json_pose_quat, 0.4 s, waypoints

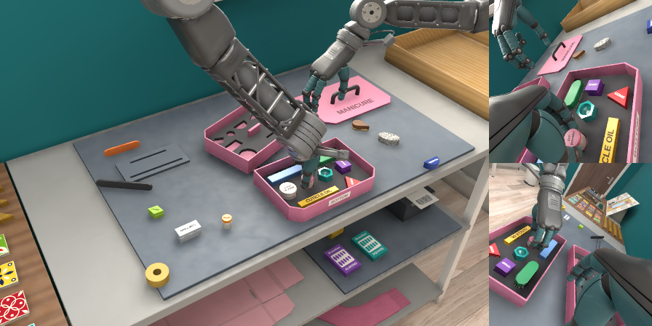R 99 132 887, 0 0 -100, -2 100 0, 73, tips 15 3 124, 24 91 126, 6 91 125, -10 40 66. L -32 280 807, 2 0 -100, -72 70 -1, 21, tips 15 -29 124, 23 -65 125, 6 -64 125, -10 -44 56. Base. Camera -688 843 1560, 66 -40 -64, -52 -86 0
{"right": {"position": [0.099, 0.132, 0.887], "rotation": [0.000, 0.009, -1.000, -0.001], "gripper": 0.073, "thumb": [0.015, 0.003, 0.124], "index": [0.024, 0.091, 0.126], "middle": [0.006, 0.091, 0.125], "ring": [-0.010, 0.040, 0.066]}, "left": {"position": [-0.032, 0.280, 0.807], "rotation": [0.008, -0.390, 0.921, -0.003], "gripper": 0.021, "thumb": [0.015, -0.029, 0.124], "index": [0.023, -0.065, 0.125], "middle": [0.006, -0.064, 0.125], "ring": [-0.010, -0.044, 0.056]}, "base": [0.000, 0.000, 0.000]}

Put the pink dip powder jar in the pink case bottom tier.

{"right": {"ring": [-0.010, 0.041, 0.066]}, "left": {"position": [-0.031, 0.279, 0.800], "gripper": 0.006, "thumb": [0.015, -0.040, 0.121], "index": [0.023, -0.059, 0.123], "middle": [0.006, -0.059, 0.123], "ring": [-0.010, -0.043, 0.056]}}
